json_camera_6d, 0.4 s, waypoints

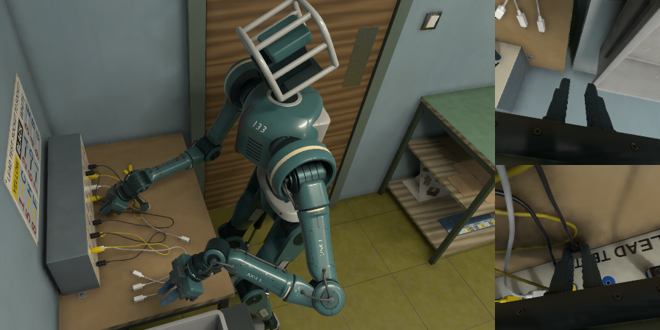R -515 162 1423, -72 51 46, 5 71 -70, 12. L -224 354 1063, -70 63 33, 32 69 -66, 22. Base. Camera 1176, 8 -71 -70
{"right": {"position": [-0.515, 0.162, 1.423], "rotation": [0.688, 0.484, 0.540, 0.051, 0.711, -0.702], "gripper": 0.012}, "left": {"position": [-0.224, 0.354, 1.063], "rotation": [0.638, 0.357, 0.682, 0.316, 0.686, -0.655], "gripper": 0.022}, "base": [0.000, 0.000, 0.000]}

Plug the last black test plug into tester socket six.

{"right": {"position": [-0.480, 0.082, 1.369], "rotation": [0.676, 0.419, 0.606, 0.177, 0.706, -0.686], "gripper": 0.000}, "left": {"position": [-0.224, 0.354, 1.063], "rotation": [0.638, 0.357, 0.682, 0.316, 0.686, -0.655], "gripper": 0.022}, "base": [0.000, 0.000, 0.000]}
